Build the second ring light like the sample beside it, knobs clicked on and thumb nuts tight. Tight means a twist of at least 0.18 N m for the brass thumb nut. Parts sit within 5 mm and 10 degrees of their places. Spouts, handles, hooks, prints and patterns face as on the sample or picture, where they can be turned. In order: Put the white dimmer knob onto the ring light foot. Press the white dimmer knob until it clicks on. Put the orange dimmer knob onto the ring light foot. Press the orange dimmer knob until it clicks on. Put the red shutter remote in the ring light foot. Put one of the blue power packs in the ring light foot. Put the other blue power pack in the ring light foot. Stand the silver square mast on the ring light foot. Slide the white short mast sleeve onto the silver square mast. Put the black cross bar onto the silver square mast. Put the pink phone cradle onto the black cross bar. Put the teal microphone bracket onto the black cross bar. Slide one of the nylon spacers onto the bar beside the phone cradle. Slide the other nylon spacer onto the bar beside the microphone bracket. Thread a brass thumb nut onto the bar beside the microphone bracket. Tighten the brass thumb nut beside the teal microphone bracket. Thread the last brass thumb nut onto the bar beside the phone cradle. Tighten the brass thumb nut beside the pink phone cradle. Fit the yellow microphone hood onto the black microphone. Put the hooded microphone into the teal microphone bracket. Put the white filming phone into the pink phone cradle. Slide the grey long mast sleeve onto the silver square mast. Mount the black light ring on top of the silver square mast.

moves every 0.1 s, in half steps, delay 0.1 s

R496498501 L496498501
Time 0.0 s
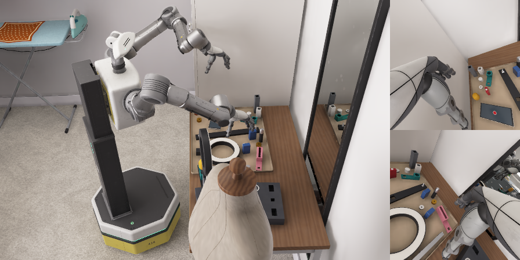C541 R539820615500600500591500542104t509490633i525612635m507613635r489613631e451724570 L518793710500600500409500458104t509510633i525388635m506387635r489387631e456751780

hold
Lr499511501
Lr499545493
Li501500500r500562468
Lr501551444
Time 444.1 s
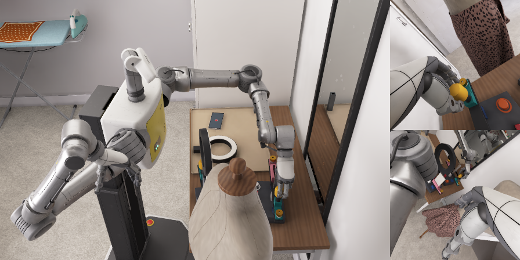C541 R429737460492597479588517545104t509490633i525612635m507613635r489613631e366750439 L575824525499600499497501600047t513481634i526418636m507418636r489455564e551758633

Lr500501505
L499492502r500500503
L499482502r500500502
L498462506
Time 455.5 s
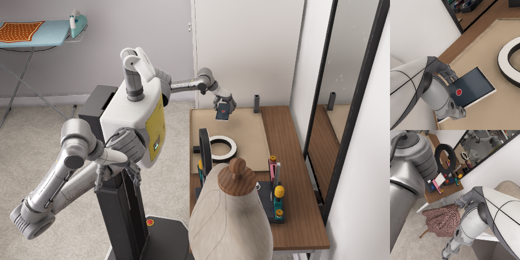C541 R428737461492597479588517545104t509490633i525612635m507613635r489613631e366750439 L530848693500600500402500519066t511493634i525411636m507411635r489454560e423815696

L569428448t502464494
L567430447t502464494
L568430446t501464494
L569430444501504496500t501464494
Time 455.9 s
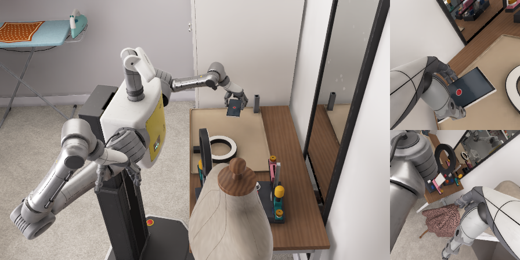C541 R429737461492597479588517545104t509490633i525612635m507613635r489613631e366750439 L544834682500600500402500519066t511493634i525411636m507411635r489454560e442813702

L566432445505508491500t501464494
L565434442510512482500t501464494
L561436441514518477500t501464494e575494497
L557442442518522474500t501464494
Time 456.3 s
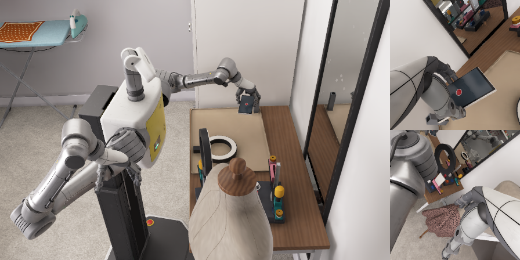C541 R429737461492597479588517545104t509490633i525612635m507613635r489613631e366750439 L559820671508600506403506525066t511493634i525411636m507411635r489454560e461810704

L552448442520522473500t501464494
L547456445520520473500t501464494
L545462444518522473500t501464494
L540474442518522473500t501464494
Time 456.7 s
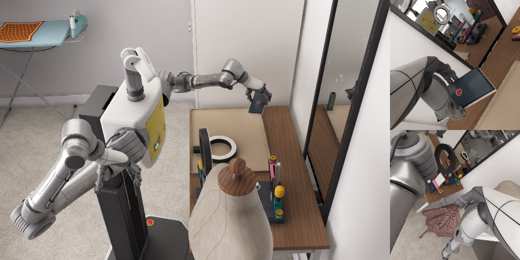C541 R429737461492597479588517545104t509490633i525612635m507613635r489613631e366750439 L571810659528594518411518542066t511493634i525411636m507411635r489454560e472809702

L532484439518522473500t501464494
L523496434518522474500t501464495i499517498
L514504431519522475500t501464495
L506508430520522473500t501464494
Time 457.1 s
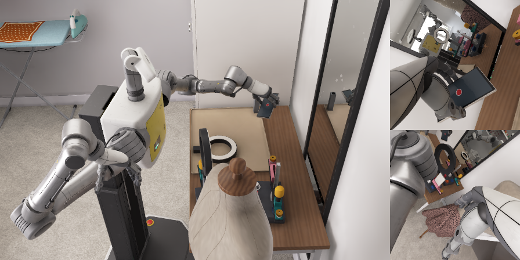C541 R429737461492597479588517545104t509490633i525612635m507613635r489613631e366750439 L579807646548584524423527558066t511493634i526411636m507411635r489454560e478814697

L499508430518522473500t500464494
L495508430518522474500t500464494
L491508429518522474500t500464494
L491508429518522474500t500464495
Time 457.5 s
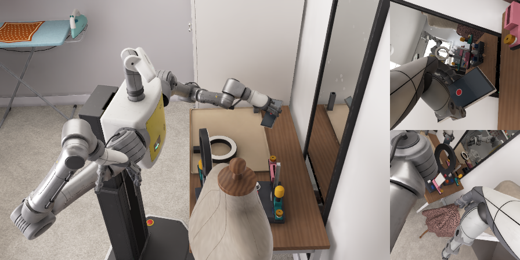C541 R429737461492597479588517545104t509490633i525612635m507613635r489613631e366750439 L580809631567570527439530573066t511493634i526411636m507411635r489454560e478821690

L491506431519522475500t500464495
L489506430519522475500t500464494
L488506432518522474500t500464494
L489506430518522472500t500464494m500517496
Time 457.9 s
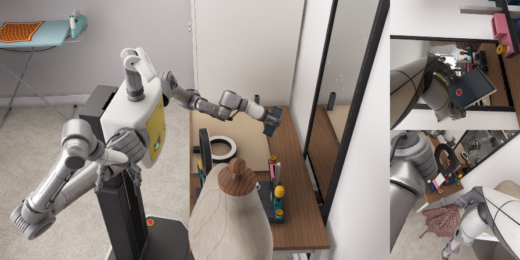C541 R429737460492597479588517545104t509490633i525612635m507613635r489613631e366750439 L579810616582552524457528586066t511493634i526411636m507411635r489454560e477827684

L487506430520522473500t500464495
L487506428519522475500t500464495
L488506426519522475500t500464495
L487508423519522475500t500464494
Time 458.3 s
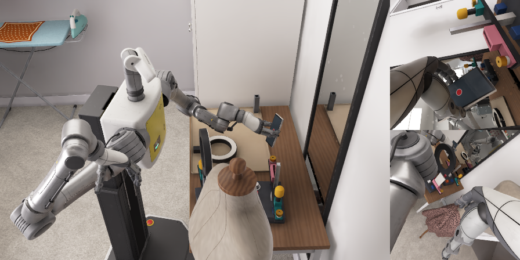C541 R429737460492597479588517545104t509490633i525612635m507613635r489613631e366750439 L578811600593532516476522595066t511493634i526411636m508411635r489454560e477831678

L486510419519522475500t500464494
L488512415518522474500t500464495
L488516413518522474500t500464495
L488520419516520478500t500464495
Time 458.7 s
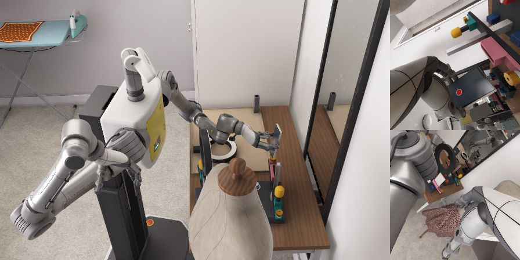C541 R429737460492597479588517545104t509490633i525612635m507613635r489613631e366750439 L575813581599512505494510599066t511493634i526411636m508411635r489454560e480835670

L489524430515516482500t500464495
L493524455510512489500t500464495
L495520477505508493500t500464495
L498510495t500464495
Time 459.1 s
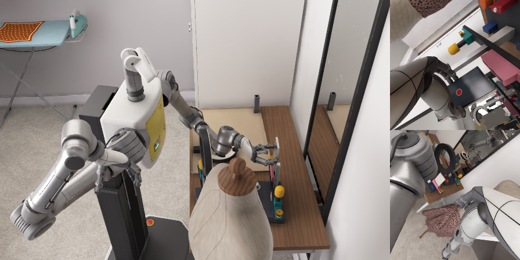C541 R429737460492597479588517545104t509490633i525612635m507613635r489613631e366750439 L574817568600501495505501600066t511493634i526411636m508411635r489454560e480838664

Lt500464495
L499498504t500464495
Lt501464495
Lt501464495
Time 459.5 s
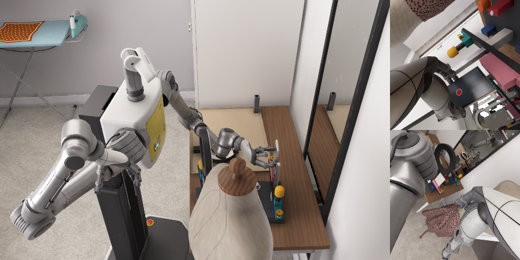C541 R429737460492597479588517545104t509490633i525612635m507613635r489613631e366750439 L574818567600500494506501600066t511493634i526411636m508411635r489454560e479839664

Lt501464495
Lt501464495
L498496506t501464495
Lt501464495
L498496506t501464495
Lt501464495
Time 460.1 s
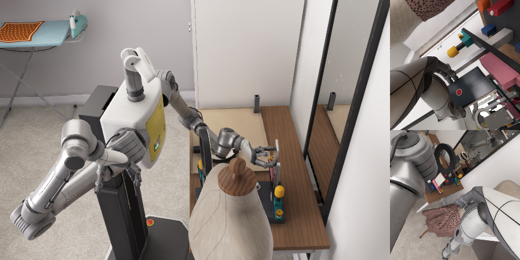C541 R429737460492597479588517545104t509490633i525612635m507613635r489613631e366750439 L574818568600500494506501600066t511493634i526411636m508411635r489454560e479838664

Lt501464495
L497500501t501464495
Lt501464495
L500502500t501464495m498517497
L501504498t501464495
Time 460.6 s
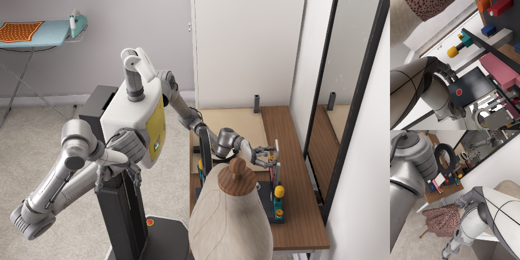C541 R429737460492597479588517545104t509490633i525612635m507613635r489613631e366750439 L574818567600500494506501600066t511493634i526411636m507411635r489454560e479839664

L501506498t501464495
L500508500499502497500t501464494i499517498
L500510500t501464494
L499510502t501464494
